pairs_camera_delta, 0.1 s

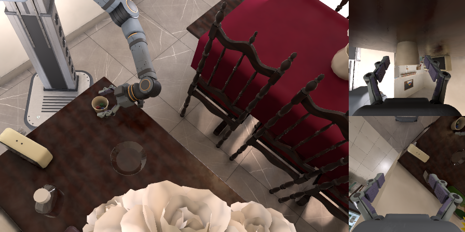R -559 -46 656, -14 43 89, 99 0 16, 106. L -290 -48 1110, -88 25 40, 6 90 -43, 87. Camera 1051, 14 -43 -89

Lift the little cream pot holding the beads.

R: position x=+0 y=+0 z=+0 rotation rx=+0.1 ry=+0.0 rz=+0.0 | L: position x=-3 y=+2 z=+4 rotation rx=+0.0 ry=+0.1 rz=-0.2
